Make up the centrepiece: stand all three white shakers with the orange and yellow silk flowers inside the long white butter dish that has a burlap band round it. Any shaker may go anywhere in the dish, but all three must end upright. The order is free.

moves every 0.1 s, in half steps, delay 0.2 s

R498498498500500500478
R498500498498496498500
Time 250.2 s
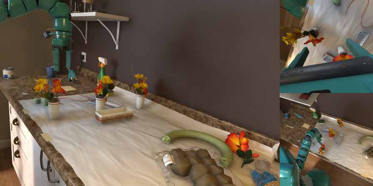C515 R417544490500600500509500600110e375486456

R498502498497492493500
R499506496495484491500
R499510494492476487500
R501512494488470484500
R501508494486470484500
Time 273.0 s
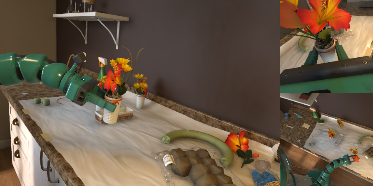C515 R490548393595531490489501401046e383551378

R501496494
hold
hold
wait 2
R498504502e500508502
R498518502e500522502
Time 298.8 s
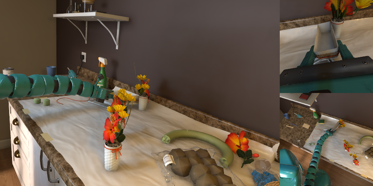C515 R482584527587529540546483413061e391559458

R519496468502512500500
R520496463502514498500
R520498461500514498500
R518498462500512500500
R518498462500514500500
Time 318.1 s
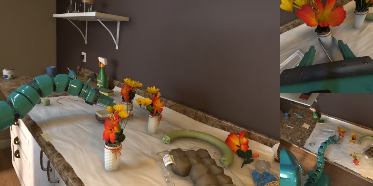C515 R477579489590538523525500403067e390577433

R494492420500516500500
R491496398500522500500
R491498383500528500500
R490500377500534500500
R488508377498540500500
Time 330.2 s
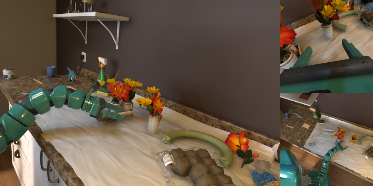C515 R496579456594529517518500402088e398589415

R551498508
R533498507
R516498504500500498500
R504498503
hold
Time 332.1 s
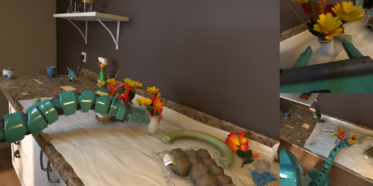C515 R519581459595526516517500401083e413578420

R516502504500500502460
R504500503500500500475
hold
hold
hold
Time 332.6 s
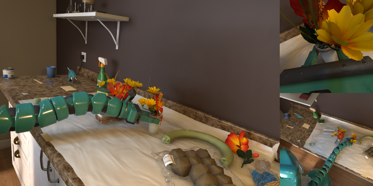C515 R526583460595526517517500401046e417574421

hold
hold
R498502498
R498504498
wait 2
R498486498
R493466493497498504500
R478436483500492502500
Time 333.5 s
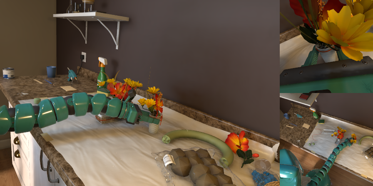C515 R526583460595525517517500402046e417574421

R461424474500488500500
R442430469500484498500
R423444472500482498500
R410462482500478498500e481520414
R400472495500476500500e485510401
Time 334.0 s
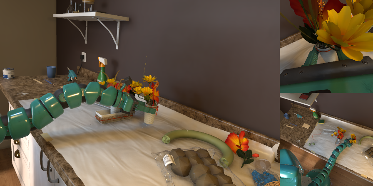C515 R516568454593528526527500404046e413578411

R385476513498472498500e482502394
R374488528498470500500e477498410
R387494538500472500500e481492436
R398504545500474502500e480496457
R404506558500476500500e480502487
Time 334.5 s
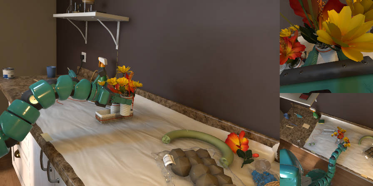C515 R489563455585526545547500412046e407579389

R413510566500480500500
R439510572502484500500
R467514570502488500500
R494514554500492500500
R507508535
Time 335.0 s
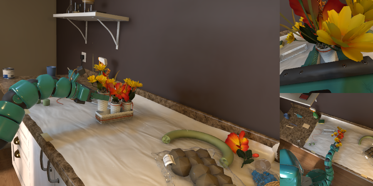C515 R468566471576527559561500421046e402581392

R508502515500498500500
hold
R498494502
hold
hold
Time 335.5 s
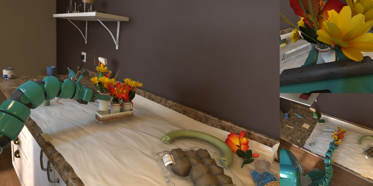C515 R469568477574527561564500423046e402581395

hold
hold
hold
R498496502
hold
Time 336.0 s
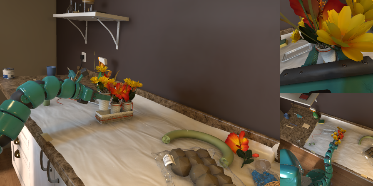C515 R469568477574527562564500423046e402581395

hold
hold
R496516499
R496532499
R496542499
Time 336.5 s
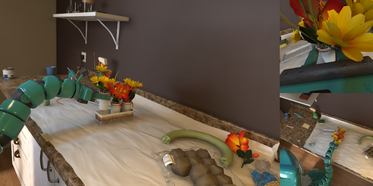C515 R469568477574527562564500423046e402582395

R498544500
R498542500
R498536500
R498526500
R500516502
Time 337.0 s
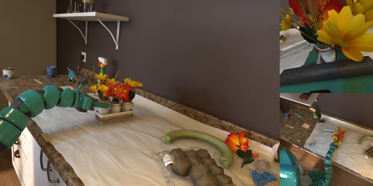C515 R469579477574527562564500423046e399588393

R500506502
R498502500
hold
hold
hold
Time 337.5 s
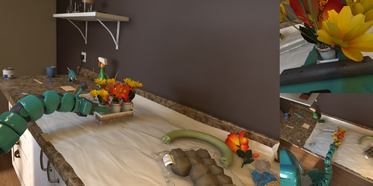C515 R469582477574526562564500423046e399589393

R498498502500500500500
hold
hold
hold
R498500500500500500521
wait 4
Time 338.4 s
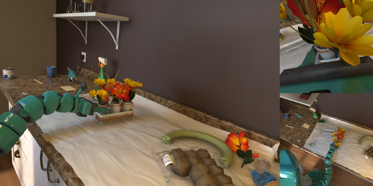C515 R469582477574526562564500423067e399589393

hold
R494498497
R484498487498500502500
R469496475
R453490463
R438486452
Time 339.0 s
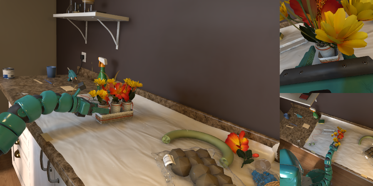C515 R466581474574528561564500423067e398589390

R433486445
R435484450
R444488457e475506462
R454490467e478508472
R467490477
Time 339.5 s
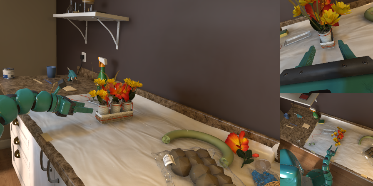C515 R450578461574527561564500423067e392591377

R480494485
R491498495
R494498501
hold
hold
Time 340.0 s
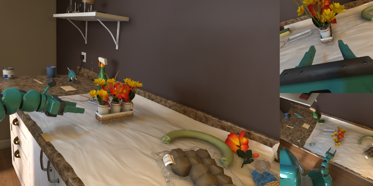C515 R445577457574528561564500423067e389591374

hold
hold
hold
R498500502
hold
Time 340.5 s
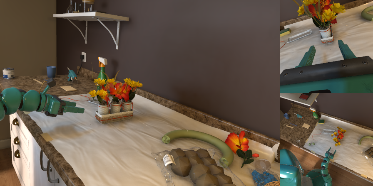C515 R445576457574528561564500423067e389591374

hold
hold
hold
hold
hold
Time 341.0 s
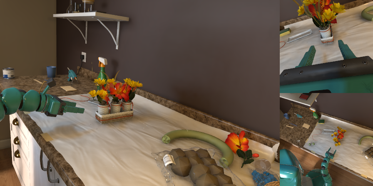C515 R445577457574528561564500423067e389591374

done
